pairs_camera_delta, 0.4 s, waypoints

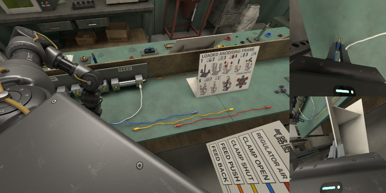R 467 272 319, -48 13 86, 86 22 45, 3. L -295 139 712, -24 67 70, 13 -70 71, 15. Base. Head 33 55. Camera 737, 0 -57 -82

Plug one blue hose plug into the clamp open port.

R: position x=+0 y=+0 z=-1 rotation rx=+0.1 ry=+0.0 rz=+0.0 grip=-3 | L: position x=-110 y=-38 z=+15 rotation rx=+3.1 ry=+15.5 rz=+20.6 grip=-15 | base forward=+0 left=+0 turn_left=+0.0
